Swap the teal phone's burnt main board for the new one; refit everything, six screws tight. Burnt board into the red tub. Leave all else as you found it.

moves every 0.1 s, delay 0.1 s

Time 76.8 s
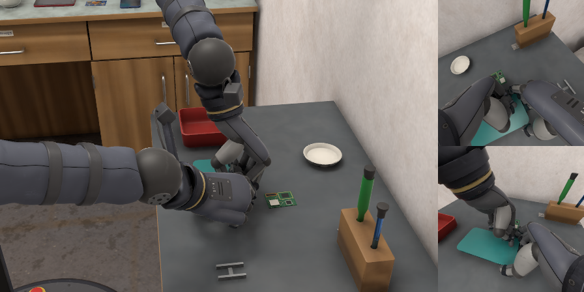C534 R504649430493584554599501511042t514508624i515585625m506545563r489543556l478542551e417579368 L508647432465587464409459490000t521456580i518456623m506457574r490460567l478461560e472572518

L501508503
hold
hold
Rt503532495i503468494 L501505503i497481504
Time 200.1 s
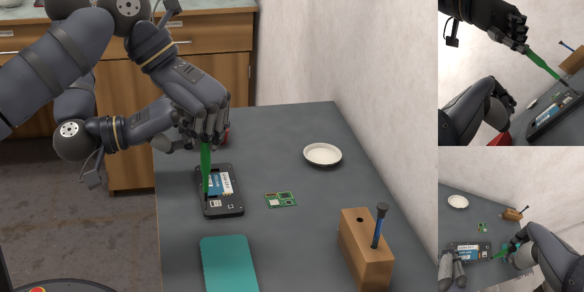C534 R498617427503600499591497459002t515534624i516558625m506545563r490543556l478542551e412595394 L498634456585549518449586507000t521456580i518452625m506457574r490460567l478461560e431597521

hold
hold
R500501500
hold
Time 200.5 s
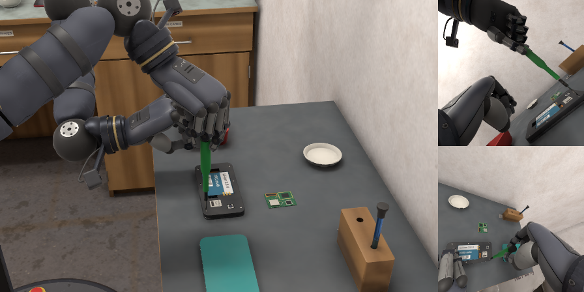C534 R498617428503600498591497459002t515534624i516558625m506545563r490543556l478542551e412595394 L498634456585549518449586507000t521456580i518452625m506457574r490460567l478461560e431597521

R500501500
R500501500
R500501500
hold
hold
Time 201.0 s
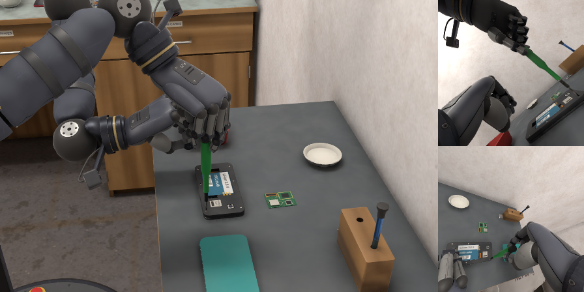C534 R498617428503600498591497459002t515534624i516558625m506545563r490543556l478542551e411595394 L498634456585549518449586507000t521456580i518452625m506457574r490460567l478461560e431597521

R500499500
R500497500
hold
hold
R500500501t506528488
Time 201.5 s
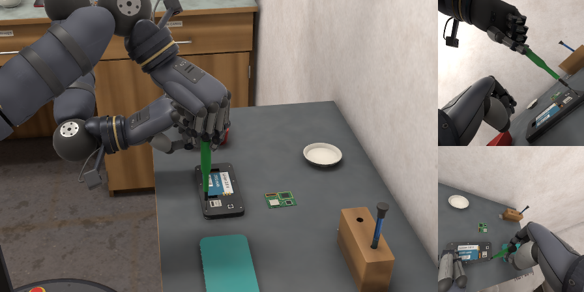C534 R498616428503600498591497459002t515534624i516558625m506545563r490543556l478542551e412595394 L498634456585549518449586507000t521456580i518452625m506457574r490460567l478461560e431597521

hold
hold
hold
R500501500
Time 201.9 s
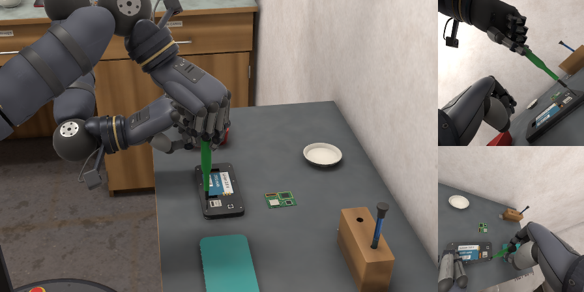C534 R498616428503600498591497459002t516534624i516558625m506545563r490543556l478542551e412595394 L498634456585549518449586507000t521456580i518452625m506457574r490460567l478461560e431597521

R500502499
hold
R500501500
hold
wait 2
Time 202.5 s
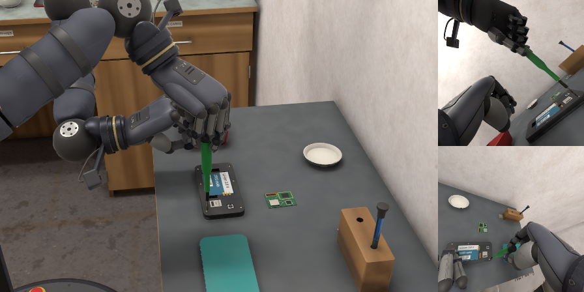C534 R498617428503600498591497459002t516534624i516558625m506545563r490543556l478542551e412595394 L498634456585549518449586507000t521456580i518452625m506457574r490460567l478461560e431597521

R500499500
R500497500
R499497499
hold
R499501499
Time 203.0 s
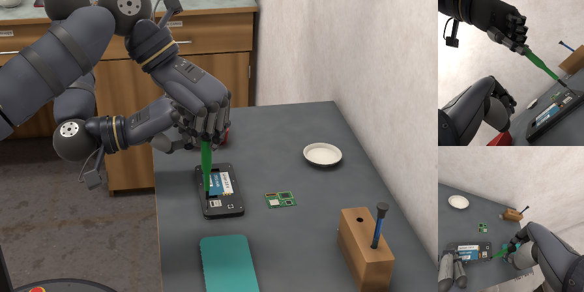C534 R498616427503600498591497459002t516534624i516558625m506545563r490543556l478542551e412595394 L498634456585549518449586507000t521456580i518452625m506457574r490460567l478461560e431597521

Rt503528488
hold
hold
R500501500
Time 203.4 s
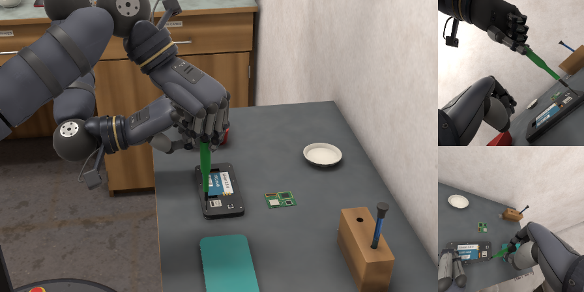C534 R498617427503600498591497459002t516534624i516558625m506545563r490543556l478542551e411595394 L498634456585549518449586507000t521456580i518452625m506457574r490460567l478461560e431597521

hold
R500501500
R500501501
hold
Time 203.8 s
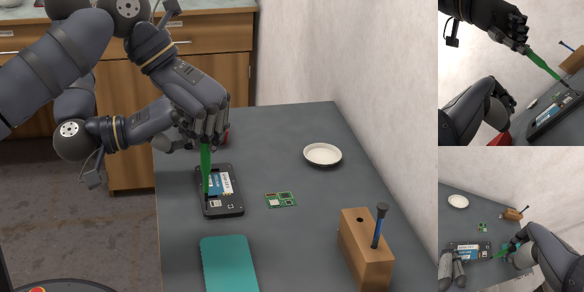C534 R498617427503600498591497459002t516534624i516558625m506545563r490543556l478542551e411595394 L498634456585549518449586507000t521456580i518452625m506457574r490460567l478461560e431597521

hold
hold
R500499500
R500497500
R500497500
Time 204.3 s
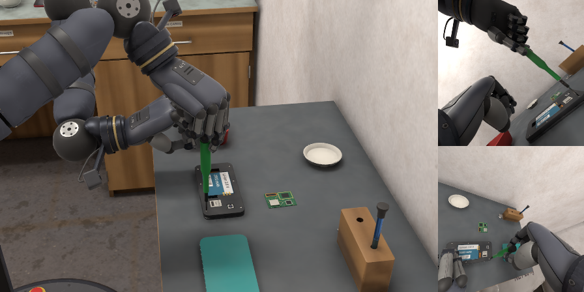C534 R498617427503600498591497459002t516534624i516558625m506545563r490543556l478542551e411595394 L498634456585549518449586507000t521456580i518452625m506457574r490460567l478461560e431597521

hold
R500500501
R500501501
R500501500
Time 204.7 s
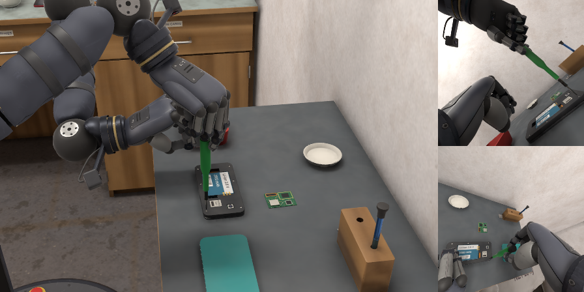C534 R498616428503600498591497459002t516534624i516558625m506545563r490543556l478542551e411595394 L498634456585549518449586507000t521456580i518452625m506457574r490460567l478461560e431597521

hold
hold
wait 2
R500501500
hold
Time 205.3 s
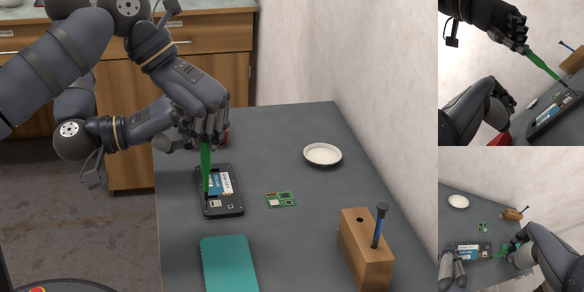C534 R498617428503600498591497459002t516534624i516558625m506545563r490543556l478542551e411595394 L498634456585549518449586507000t521456580i518452625m506457574r490460567l478461560e431597521

R500501499
hold
hold
hold
R500499501
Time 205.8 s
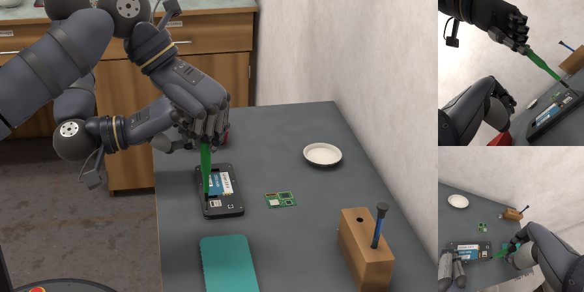C534 R498617427503600498591497459002t516534624i516558625m506545563r490543556l478542551e411595394 L498634456585549518449586507000t521456580i518452625m506457574r490460567l478461560e431597521

R500497501
R500497500
hold
hold
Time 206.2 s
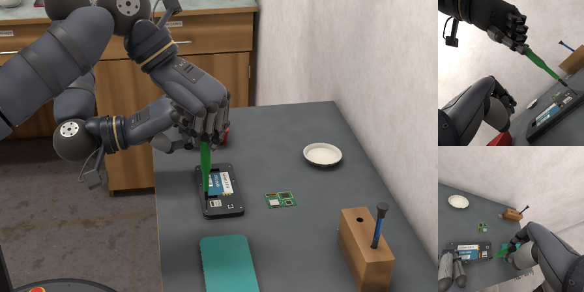C534 R498616427503600498591497459002t516534624i516558625m506545563r490543556l478542551e411595394 L498634456585549518449586507000t521456580i518452625m506457574r490460567l478461560e431597521

R500501500
hold
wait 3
R499501500t502528488
hold
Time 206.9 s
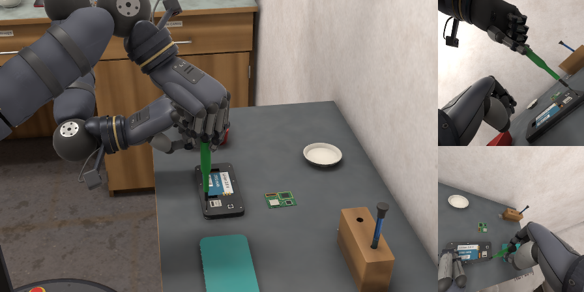C534 R498617427503600498591497459002t516534624i516558625m506545563r490543556l478542551e411595394 L498634456585549518449586507000t521456580i518452625m506457574r490460567l478461560e431597521

R500502500
hold
hold
hold
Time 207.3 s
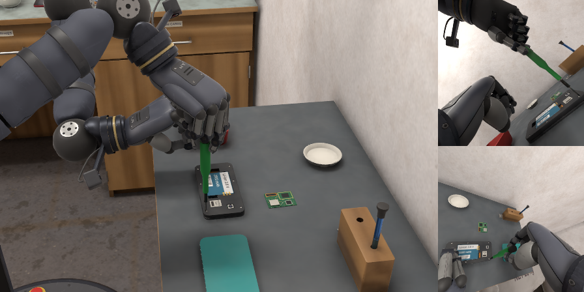C534 R498617427503600498591497459002t515534624i516558625m506545563r490543556l478542551e411595394 L498634456585549518449586507000t521456580i518452625m506457574r490460567l478461560e431597521

R500498501
R500497501
hold
hold
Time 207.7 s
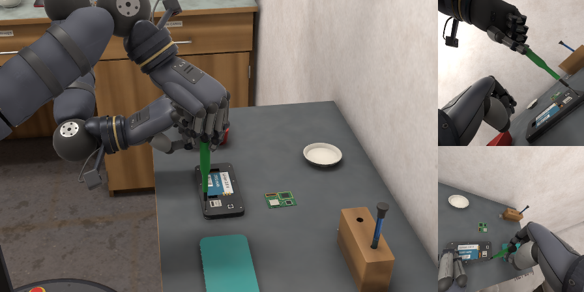C534 R498616427503600498591497459002t515534624i516558625m506545563r490543556l478542551e411595394 L498634456585549518449586507000t521456580i518452625m506457574r490460567l478461560e431597521

hold
R501500500
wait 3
R500501500
hold
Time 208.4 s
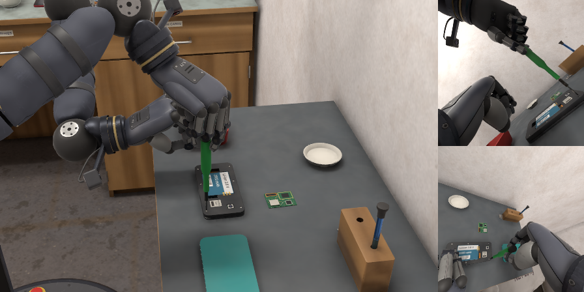C534 R498617427503600498591497459002t515534624i516558625m506545563r490543556l478542551e411595394 L498634456585549518449586507000t521456580i518452625m506457574r490460567l478461560e431597521

R500501500
R500501500
Rt505528488
hold
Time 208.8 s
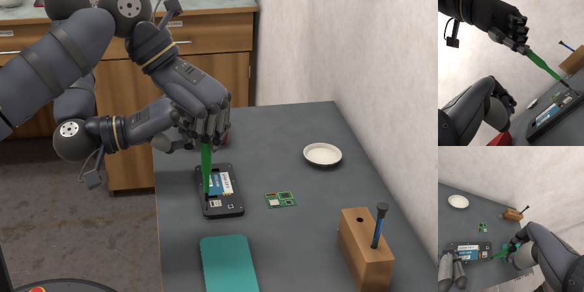C534 R498617427503600498591497459002t515534624i516558625m506545563r490543556l478542551e411595394 L498634456585549518449586507000t521456580i518452625m506457574r490460567l478461560e431597521

hold
R500499500
R500497500
hold
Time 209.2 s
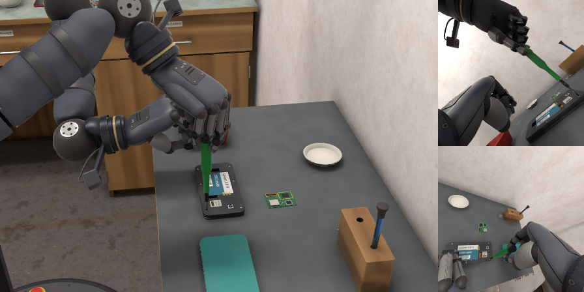C534 R498617427503600498591497459002t515534624i516558625m506545563r490543556l478542551e412595394 L498634456585549518449586507000t521456580i518452625m506457574r490460567l478461560e431597521

hold
R500500501
R500501501
hold
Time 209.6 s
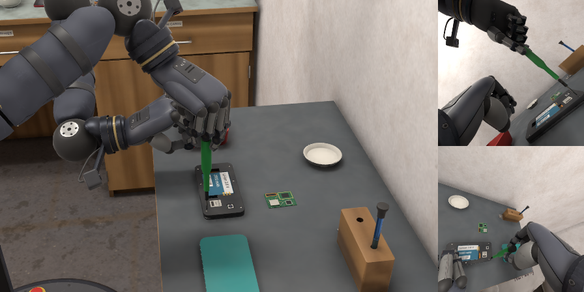C534 R498616428503600498591497459002t515534624i516558625m506545563r490543556l478542551e412595394 L498634456585549518449586507000t521456580i518452625m506457574r490460567l478461560e431597521

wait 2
R499500499
R499501499
hold
R500501500
